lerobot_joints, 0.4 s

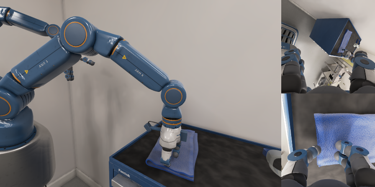R joints 44 33 -23 77 9 53 -76, 305 -650 1003, 7 1 -100, 99 15 7, 30, tips 0 -27 116, 15 25 117, -15 26 118. L joints -58 9 -15 114 4 38 163, 339 -117 1261, 23 -53 -82, 50 -66 56, 115, tips 0 72 116, 15 -71 117, -15 -71 117. Torso joints 246. Camera -103 -807 1305, 81 55 -21, 57 -82 2
{"right_j1.pos": 44.5, "right_j2.pos": 32.9, "right_j3.pos": -23.2, "right_j4.pos": 77.2, "right_j5.pos": 8.9, "right_j6.pos": 53.1, "right_j7.pos": -75.9, "right_grip.pos": 26, "right_thumb_x.pos": 0.0, "right_thumb_y.pos": -27.1, "right_thumb_z.pos": 116.0, "right_index_x.pos": 15.1, "right_index_y.pos": 25.3, "right_index_z.pos": 117.2, "right_middle_x.pos": -15.2, "right_middle_y.pos": 25.7, "right_middle_z.pos": 117.9, "left_j1.pos": -58.4, "left_j2.pos": 9.4, "left_j3.pos": -15.2, "left_j4.pos": 114.4, "left_j5.pos": 3.8, "left_j6.pos": 38.3, "left_j7.pos": 163.2, "left_grip.pos": 100, "left_thumb_x.pos": 0.0, "left_thumb_y.pos": 72.0, "left_thumb_z.pos": 115.6, "left_index_x.pos": 15.2, "left_index_y.pos": -70.6, "left_index_z.pos": 117.3, "left_middle_x.pos": -15.2, "left_middle_y.pos": -70.6, "left_middle_z.pos": 117.3, "t1.pos": 246.3}

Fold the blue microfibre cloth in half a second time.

{"right_j1.pos": 44.4, "right_j2.pos": 35.6, "right_j3.pos": -24.3, "right_j4.pos": 76.7, "right_j5.pos": 11.4, "right_j6.pos": 51.3, "right_j7.pos": -77.2, "right_grip.pos": 26, "right_thumb_x.pos": 0.0, "right_thumb_y.pos": -26.8, "right_thumb_z.pos": 116.2, "right_index_x.pos": 15.2, "right_index_y.pos": 26.1, "right_index_z.pos": 117.6, "right_middle_x.pos": -15.3, "right_middle_y.pos": 25.8, "right_middle_z.pos": 117.9, "left_j1.pos": -58.4, "left_j2.pos": 9.6, "left_j3.pos": -15.2, "left_j4.pos": 114.2, "left_j5.pos": 3.8, "left_j6.pos": 38.4, "left_j7.pos": 163.3, "left_grip.pos": 100, "left_thumb_x.pos": 0.0, "left_thumb_y.pos": 72.0, "left_thumb_z.pos": 115.6, "left_index_x.pos": 15.2, "left_index_y.pos": -70.6, "left_index_z.pos": 117.3, "left_middle_x.pos": -15.2, "left_middle_y.pos": -70.6, "left_middle_z.pos": 117.3, "t1.pos": 245.8}
